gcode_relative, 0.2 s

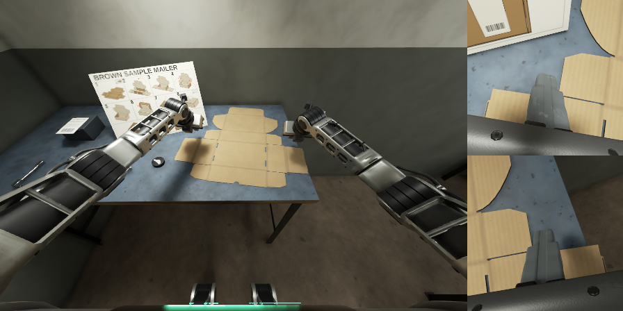R 635 -254 63, 57 -7 -82, -12 -99 0, 0. L 690 173 62, 56 -7 -82, -13 -99 0, 0. Base. Head 0 49. Camera 118 0 518, 66 0 -75, 0 -100 0

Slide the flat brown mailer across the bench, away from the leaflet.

T1 G91 G1 X3.0 Y-0.9 Z-20.1 A0.0 B0.0 C-0.5 S0.0
T2 G91 G1 X3.8 Y-0.8 Z-19.1
